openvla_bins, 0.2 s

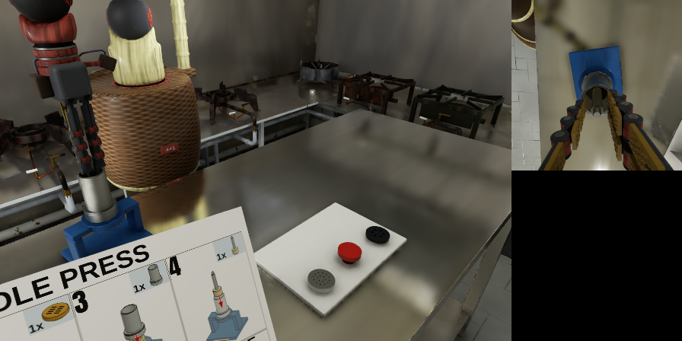R -325 -25 647, 1 87 49, 74 32 -59, 30. Base. Camera 518, -1 -88 -48

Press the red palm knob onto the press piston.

135 105 115 128 110 118 58 128 128 128
